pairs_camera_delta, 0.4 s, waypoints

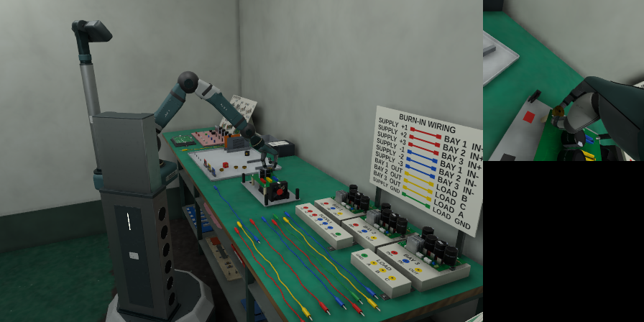R 144 36 1824, 3 94 33, 99 -8 14, 10, tips 16 29 124, 15 65 126, 7 44 66. Base. Camera 1527, -3 -94 -33

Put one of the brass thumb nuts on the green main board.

position x=+0 y=+5 z=+2 rotation rx=+0.2 ry=+0.1 rz=-0.5 grip=-10 thumb thumb_x=+0 thumb_y=+3 thumb_z=+0 index index_x=+0 index_y=-4 index_z=-1 middle middle_x=+0 middle_y=+1 middle_z=+1 | base forward=+0 left=+0 turn_left=+0.0
